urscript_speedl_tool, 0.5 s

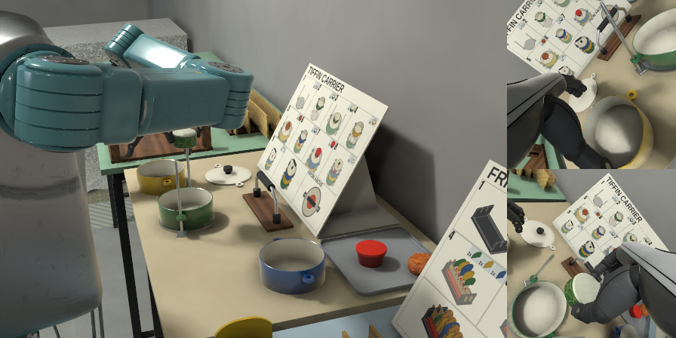R -157 409 1190, 0 100 -1, 85 0 52, 28, tips 15 16 124, 15 74 125, 6 44 67. L -251 530 1392, 0 100 0, -100 0 -1, 96, tips 15 26 115, 22 -119 115, 4 -120 117. Base. Camera 614, -1 38 92, 100 4 0

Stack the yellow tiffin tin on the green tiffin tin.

speedl(in_tool([0.023, -0.009, -0.005, 0.00, 0.00, -0.02]), a=5) # right
rq_move(221) # right
set_thumb([0.000, 0.005, 0.000]) # right
set_index([-0.001, -0.005, 0.000]) # right
set_middle([0.000, 0.000, -0.005]) # right
speedl(in_tool([0.000, 0.000, 0.000, 0.00, 0.00, 0.00]), a=5) # left
rq_move(0) # left
set_thumb([0.000, 0.000, 0.000]) # left
set_index([0.000, 0.000, 0.000]) # left
set_middle([0.000, 0.000, 0.000]) # left
set_base([0.000, 0.000, 0.000])
